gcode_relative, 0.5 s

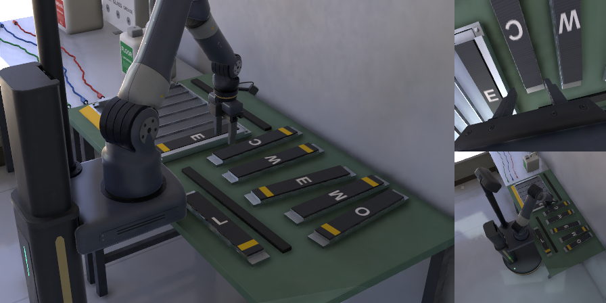R 432 154 81, -1 0 -100, 3 -100 0, 59. Base. Camera -525 -1282 1026, 48 72 -50, 83 -55 2

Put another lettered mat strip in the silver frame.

G91 G1 X31.0 Y-132.5 Z-0.2 A0.3 B0.1 C1.5 S59.4
